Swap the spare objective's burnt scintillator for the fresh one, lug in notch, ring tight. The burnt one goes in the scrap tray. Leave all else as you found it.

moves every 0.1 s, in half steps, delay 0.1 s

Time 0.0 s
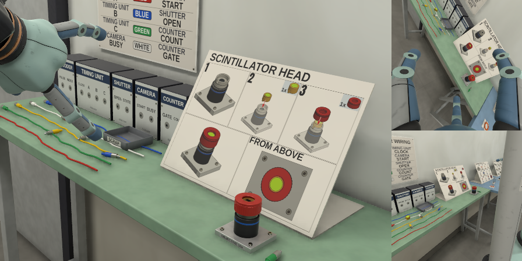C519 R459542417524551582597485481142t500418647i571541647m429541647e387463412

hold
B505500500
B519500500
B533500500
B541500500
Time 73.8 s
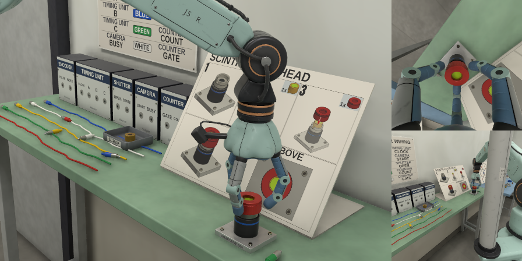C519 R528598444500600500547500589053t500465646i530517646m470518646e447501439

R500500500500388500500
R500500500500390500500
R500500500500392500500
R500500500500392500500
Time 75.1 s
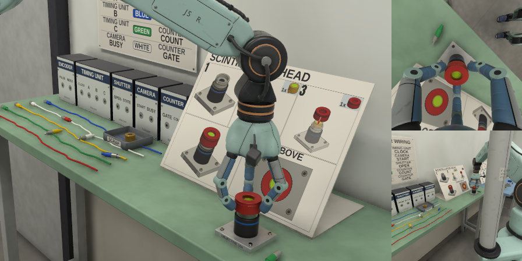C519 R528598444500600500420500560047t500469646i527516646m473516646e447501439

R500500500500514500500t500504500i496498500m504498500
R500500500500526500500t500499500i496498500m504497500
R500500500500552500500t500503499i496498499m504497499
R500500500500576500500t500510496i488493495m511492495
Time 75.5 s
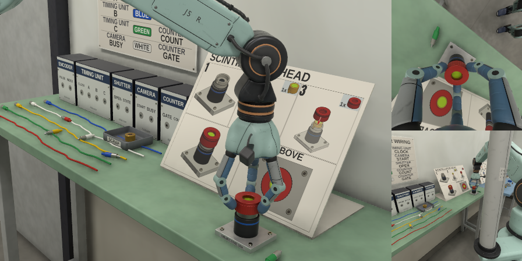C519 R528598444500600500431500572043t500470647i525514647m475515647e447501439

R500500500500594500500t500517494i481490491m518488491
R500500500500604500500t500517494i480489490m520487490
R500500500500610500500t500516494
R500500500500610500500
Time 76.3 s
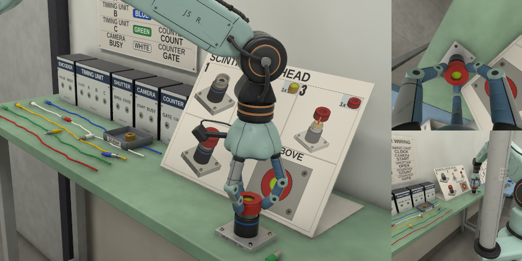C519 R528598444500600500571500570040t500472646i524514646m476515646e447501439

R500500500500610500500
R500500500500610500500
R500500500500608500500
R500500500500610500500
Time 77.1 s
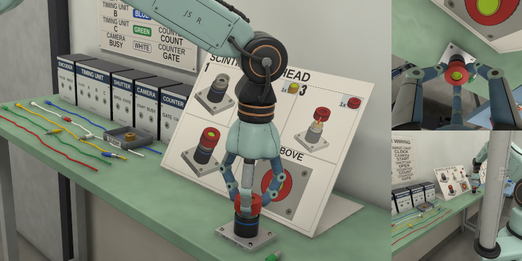C519 R528598444500600500564500423040t500472646i524514646m476515646e448502439

R499500501499612499500
R499500501500610500500
R499500501500610500500i480490491m518486490
R499500501500612500500
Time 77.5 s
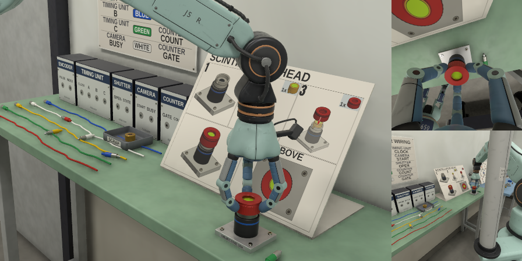C519 R528598444500600500486500401040t500472646i524514646m476515646e447502439

R499500501500610500500
R499500501500610500500
R499500501500602500500
R499500501500592500500
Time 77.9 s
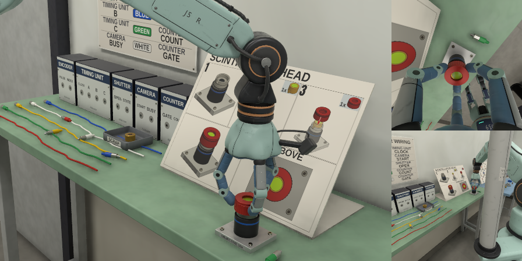C519 R528598444500600500419500442040t500472646i524514646m476515646e447502439

R499500501500558500500
hold
hold
hold
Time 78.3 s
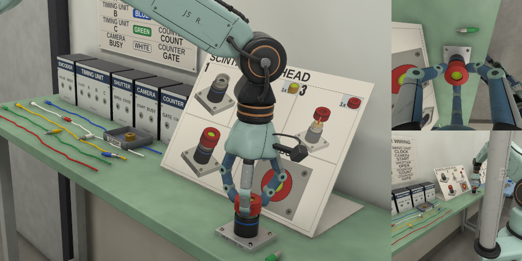C519 R528598444501600500404501473040t500472646i524514646m476514646e447501439

Rt500508497i490495496m510493496
R499500501499496501500t500501500i499500500m501500500
R499500501499486501500t500498500i502501500m498501500
R500500500500474500500t500496500i503502500m497502500
R500500500500452500500t500496500i503502500m496502500
R500500500500428500500
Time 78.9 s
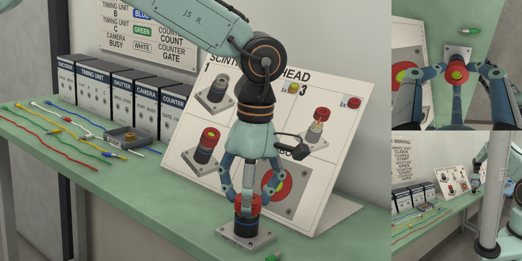C519 R528598444500600500407500464045t500469646i526516646m474515646e447501439

R500500500501408501500i502501500
R500500500501396501500t500499500i502501500m498501500
R500500500500394500500t500499500
R500500500500390500500t500499500
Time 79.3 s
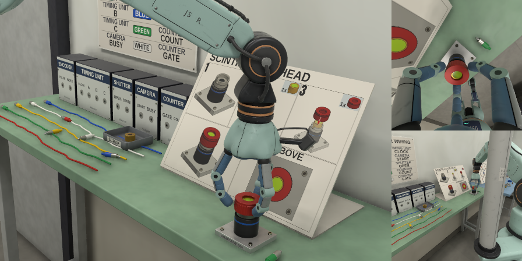C519 R528598444500600500448500415051t500467646i529517646m471517646e448502439

R500500500500390500500i501500500
R500500500500390500500t500499500
R500500500501388501500
R500500500501390501500
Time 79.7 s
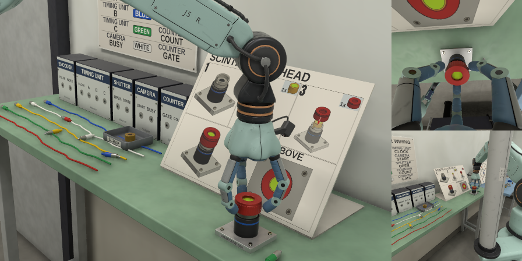C519 R528598444500600500527499404053t500466646i530517646m470518646e447501440

R501500499500388500500
R500500500500390500500
R500500500501390501500
R500500500501392501500
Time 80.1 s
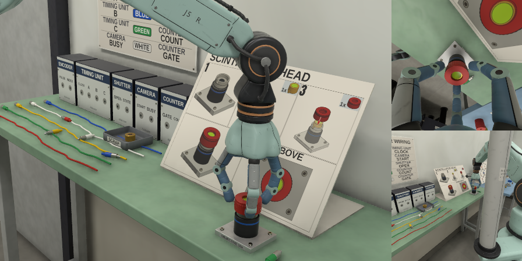C519 R528598444500600500590500456054t500465646i530517646m470518646e447501439

R500500500500390500500
R500500500500390500500
R500500500500390500500
R500500500500390500500
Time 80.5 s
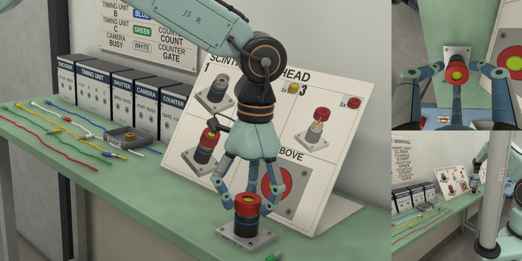C519 R528598444500600500593500536054t500465646i530517646m470518646e447502439

R500500500500390500500
R500500500500390500500
R500500500500388500500
R500500500500388500500
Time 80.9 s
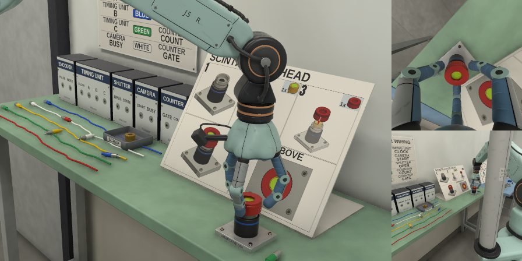C519 R528598444500600500537500593054t500465646i530517646m470518646e447501439

R500500500500390500500
R500500500500390500500
R500500500499394501500
R500500500499400501500
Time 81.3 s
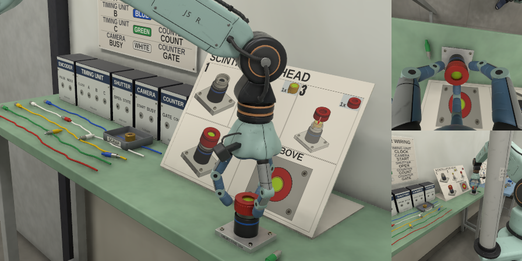C519 R528598444500600500457500590054t500465646i530517646m470518646e447501439

R499500501500440500500
R500500500500476500500
hold
hold
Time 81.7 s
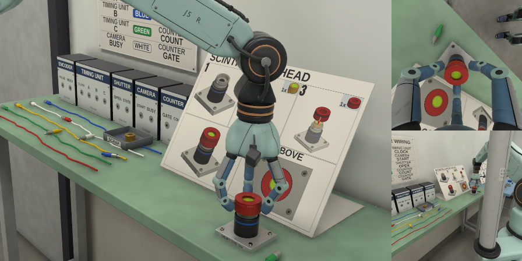C519 R528598444500600500420500559054t500465646i530517646m470518646e448502439

R500500500501502499500t500504500i496498500m504497500
hold
R500498500500504500500t500504500
R500500500500506500500t500504500i496498500m504498500
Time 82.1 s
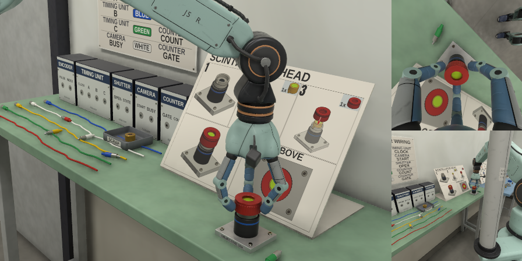C519 R528598444500600500420500560048t500468646i528516646m472516646e447501439

R500500500500514500500t500504500i496498500m504498500
R500500500500526500500t500499500i496498500m504498500
R500500500500552500500t500505499i494496498m507496498
R500500500500578500500t500515494i481489491m519488491
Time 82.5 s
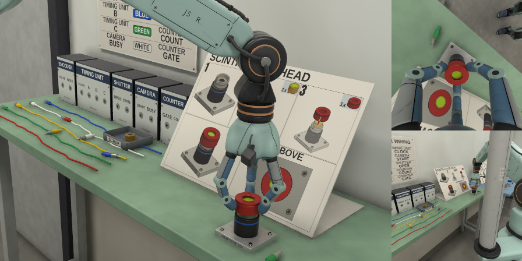C519 R528598444500600500427500568043t500470647i525514647m475515647e447501439

R500500500500596500500t500525489i470484483m529482482
R500500500500604500500t500526487i468483480m531480479
R500500500500612500500t500525488i469484481m530480480
R500500500500610500500
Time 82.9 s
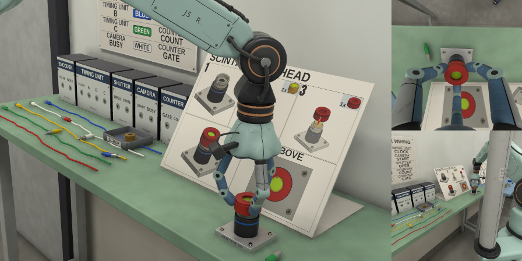C519 R528598444500600500486500599039t500472646i524513646m477514646e447501439

R500498500500612500500
R500498500500612500500
R500500500500610500500
R500500500500610500500
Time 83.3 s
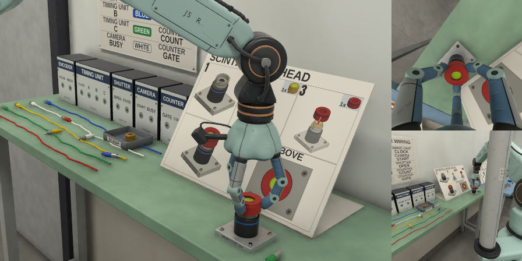C519 R528598444500600500563500577039t500472646i524513646m476514646e447502439

R500498500500612500500
R500498500500612500500
R500500500500610500500
R499500501500612500500
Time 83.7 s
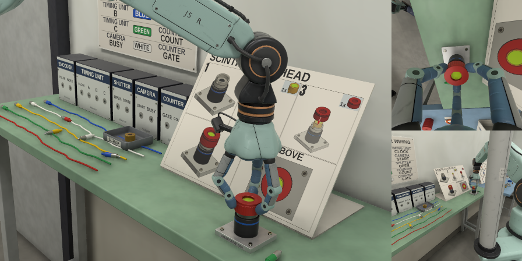C519 R528598444500600500600500506039t500472646i524513646m476514646e448502439

R499498501500612500500
R499498501500608500500
R499498501500586500500
R499498501500566500500
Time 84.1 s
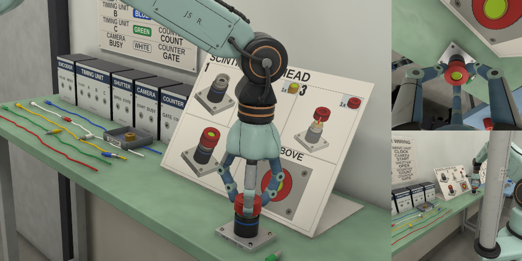C519 R528598444500600500572500430039t500472646i523513646m476514646e448502439

R499498501500554500500
R499498501500546500500
R499498501500544500500i468485481m529478481
R499498501500544500500
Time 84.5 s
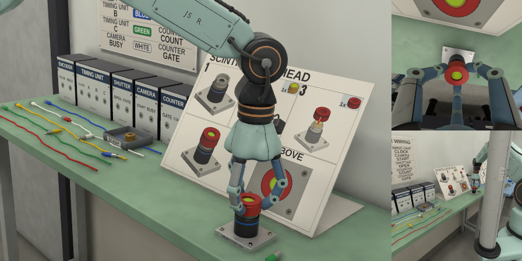C519 R528598444500600500536500407039t500472645i524513646m477515646e448502439

R499498501500542500500
R501498501500542500500i466488481m526476481
R500500500500496500500
Ri462493481m522471481
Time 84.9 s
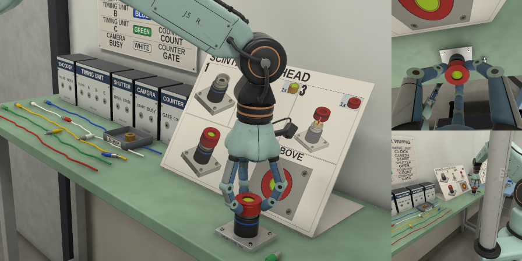C519 R527598444500600500506500400039t500472645i527508646m481519646e448502439

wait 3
Rt500521491i468492484m521475484
Rt500509497i486496495m510490495
Rt500499500i501500500m499500500
Rt500497500i502501500m498501500
Rt500496500i503503500m496502500
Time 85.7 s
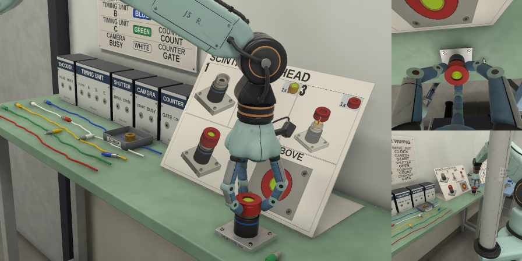C519 R528598444500600500516500401041t500471646i527511646m478518646e447502439

Rt500485500i511510500m485506500
Rt500482501i516514500m481507501
Rt500486500i512511500m485505500
Rt500494500i506505500m492502500
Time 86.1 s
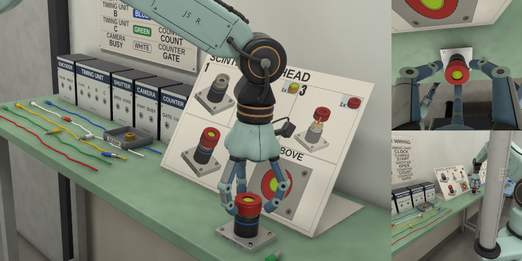C519 R527598444500600500515500401066t500458646i536519646m467522647e447502439

Ri501501500
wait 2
R500498500
R500486500500500497500
R497470500500500494500
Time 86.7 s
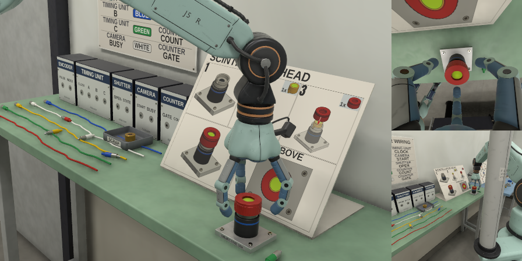C519 R527598444500600500515500401080t500452646i542524646m459524647e447501439

R489460500500500486500
R479456501501500475500
R470452501501500466500
R466450499499500465500
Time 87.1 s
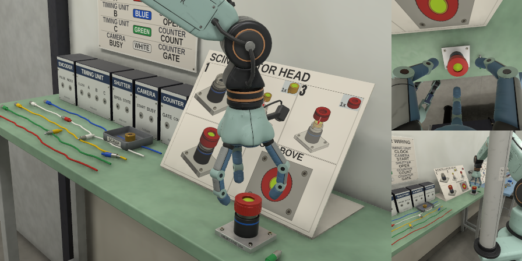C519 R526591444511599501515499401080t500452646i542524646m459524647e440490439

R465450498501500463500
R465450501501500463500
R463450499501500463500
R465452501501500463500
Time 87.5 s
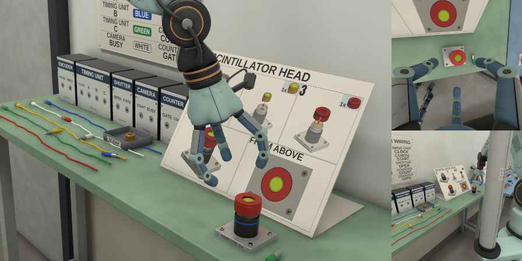C519 R519580444538592502514496401080t500452646i542524646m459524647e423472438

R468456498502500470500
R469458499500500480500
R477466499500500489500
R486476500500500494500
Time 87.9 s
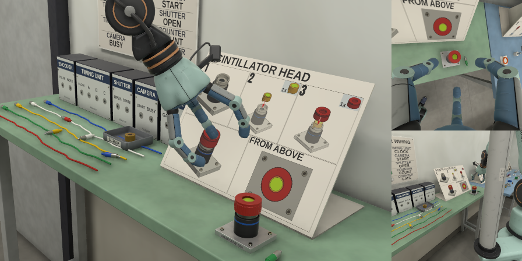C519 R512569444558582503513494401080t500452646i542524646m459524647e409463437

R493486498
hold
hold
hold
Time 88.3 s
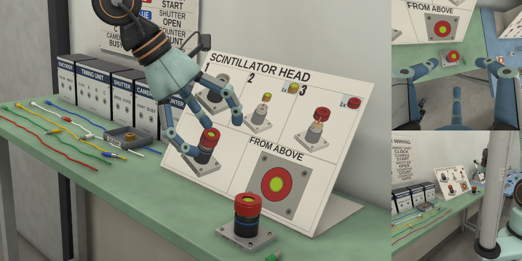C519 R510566443560580503513494401080t500452646i542524646m459524647e405461437

hold
hold
hold
hold
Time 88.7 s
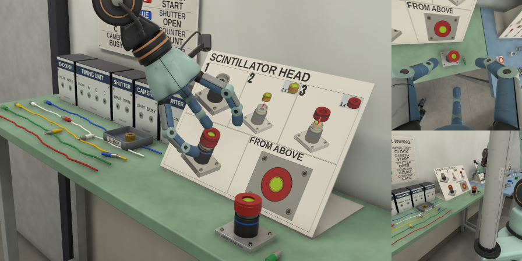C519 R510566443560580503513494401080t500452646i542524646m459524647e405461437

hold
hold
hold
hold
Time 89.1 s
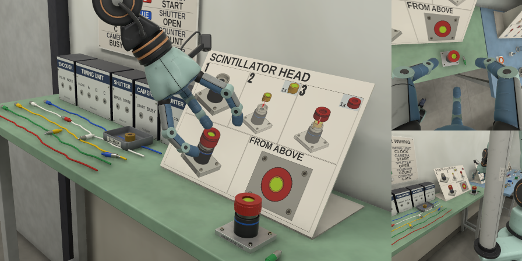C519 R510566443560580503513494401080t500452646i542524646m459524647e405461437

done
